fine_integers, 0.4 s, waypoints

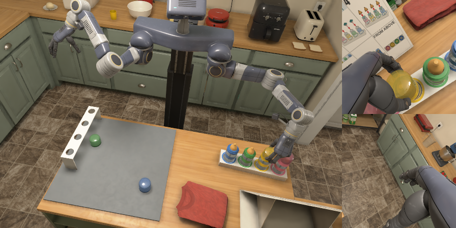R 257 -545 406, 0 0 -100, 58 -82 0, 96, tips 15 -12 123, 21 106 124, 4 106 125, -13 107 122, -28 104 102. L 451 525 154, -22 -17 -96, -97 17 19, 50, tips 14 -13 124, 24 -78 126, 6 -79 126, -10 -43 56, -22 -42 51. Base. Camera 1198 104 1113, -68 -7 -73, -17 98 7
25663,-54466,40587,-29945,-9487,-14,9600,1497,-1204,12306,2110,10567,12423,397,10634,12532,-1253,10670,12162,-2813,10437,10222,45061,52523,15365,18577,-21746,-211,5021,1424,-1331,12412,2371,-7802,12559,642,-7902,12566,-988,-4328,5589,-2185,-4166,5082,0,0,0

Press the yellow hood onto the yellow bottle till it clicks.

25636,-54451,40614,-29940,-9484,-18,9600,1492,-1200,12307,2112,10562,12425,393,10631,12533,-1256,10666,12164,-2815,10434,10224,44632,52626,15036,19061,-22722,1785,3542,1623,-3518,12112,2268,-6862,12430,622,-6754,12305,-1012,-4273,5568,-2128,-4124,5113,-2,-6,1
